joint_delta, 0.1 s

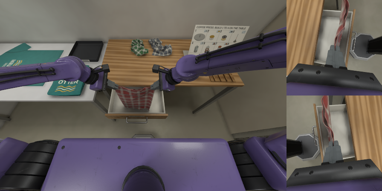R joints 163 17 23 134 19 -20 94, 394 -56 1091, 18 50 -85, 98 0 20, 2. L joints 161 60 20 137 -44 -45 143, 396 152 1092, 18 -50 -85, -98 0 -21, 2. Torso joints 825. Base. Head 0 62. Camera 114 0 1523, 47 0 -88, 0 -100 0

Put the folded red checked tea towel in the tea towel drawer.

R485500500496496510492498 L485495502495495510494498
